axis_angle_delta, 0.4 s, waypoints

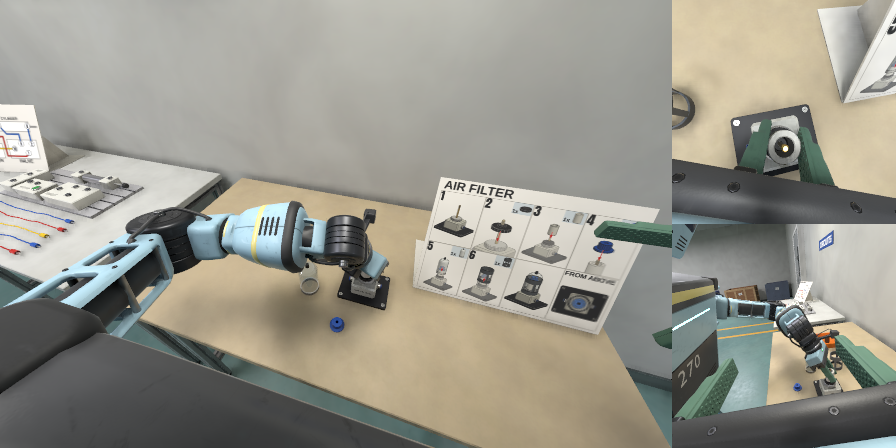R 342 -231 1226, 6 100 -7, 99 -5 9, 110. L 499 33 949, 46 -22 -86, -43 -90 0, 29. Base. Head 15 42. Camera 141 22 1408, 71 20 -67, 26 -96 0

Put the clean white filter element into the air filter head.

right position: 0.0 0.0 0.0
left position: 0.0 0.0 -0.5; gripper: 2.4
base: 0.0 0.0 0.1
head: -0.1 0.0
